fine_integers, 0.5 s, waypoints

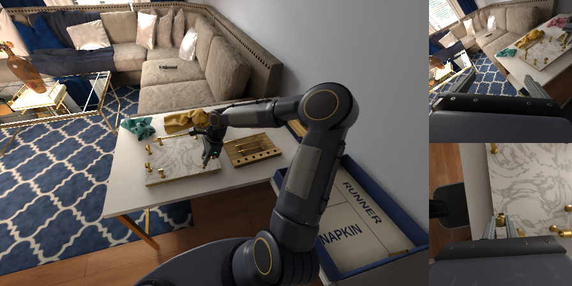R 476 -130 86, 3 31 -95, 99 -11 -1, 20. L 377 443 370, 81 -40 -42, -56 -73 -38, 110. Base. Head -19 47. Camera 47 -25 669, 64 -22 -74, -33 -94 0
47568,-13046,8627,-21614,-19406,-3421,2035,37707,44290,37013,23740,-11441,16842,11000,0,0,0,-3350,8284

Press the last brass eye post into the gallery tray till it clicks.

47629,-12460,8169,-21364,-19667,-3342,34,37697,44285,37019,23731,-11450,16857,11000,14,5,1,-3348,8283
